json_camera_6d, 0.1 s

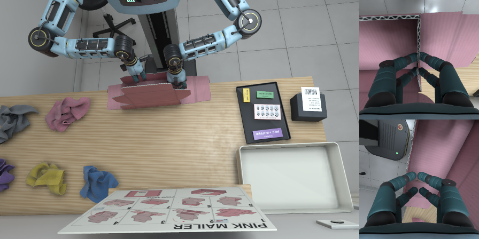R -186 -205 996, 12 31 94, 32 89 -33, 1, tips 18 -13 130, 19 4 127, -19 7 128, -19 -10 130. L -7 -157 1026, 9 44 89, 100 -5 -8, 0, tips 19 5 129, 19 -8 126, -19 -7 131, -19 5 129. Base. Camera 1793, -9 -27 -96
{"right": {"position": [-0.186, -0.205, 0.996], "rotation": [0.939, -0.345, -0.009, 0.323, 0.888, -0.328], "gripper": 0.001, "thumb": [0.018, -0.013, 0.130], "index": [0.019, 0.004, 0.127], "middle": [-0.019, 0.007, 0.128], "ring": [-0.019, -0.010, 0.130]}, "left": {"position": [-0.007, -0.157, 1.026], "rotation": [-0.012, -0.897, 0.441, 0.996, -0.051, -0.075], "gripper": 0.000, "thumb": [0.019, 0.005, 0.129], "index": [0.019, -0.008, 0.126], "middle": [-0.019, -0.007, 0.131], "ring": [-0.019, 0.005, 0.129]}, "base": [0.000, 0.000, 0.000]}

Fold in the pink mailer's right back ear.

{"right": {"position": [-0.224, -0.180, 0.992], "rotation": [0.764, -0.645, 0.007, 0.583, 0.685, -0.438], "gripper": 0.010, "thumb": [0.018, -0.014, 0.131], "index": [0.019, 0.013, 0.130], "middle": [-0.019, 0.014, 0.131], "ring": [-0.019, -0.014, 0.131]}, "left": {"position": [-0.006, -0.156, 1.030], "rotation": [-0.011, -0.903, 0.430, 0.996, -0.049, -0.077], "gripper": 0.000, "thumb": [0.018, -0.022, 0.109], "index": [0.019, 0.026, 0.101], "middle": [-0.019, 0.035, 0.092], "ring": [-0.019, -0.034, 0.094]}, "base": [0.000, 0.000, 0.000]}
